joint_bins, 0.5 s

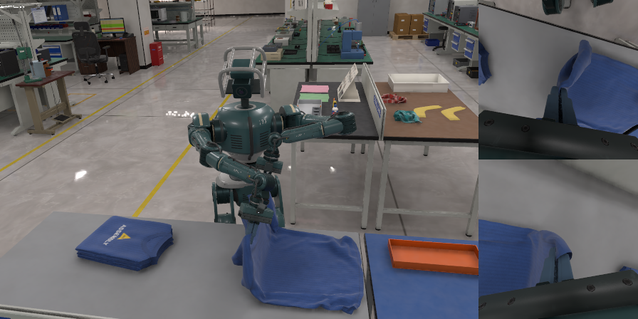R joints 93 -1 -100 34 74 -85 -148, 676 -120 1038, 28 -34 -89, 2 -93 37, 3. L joints 106 31 -101 135 83 -66 87, 314 21 1042, 18 -27 -94, 35 92 -20, 2. Torso joints 446. Base. Camera 1838 -323 1875, -90 14 -41, 17 98 -4

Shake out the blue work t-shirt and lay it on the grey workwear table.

119 152 125 154 130 130 122 0 108 97 119 115 107 133 149 0 128 128 128 128
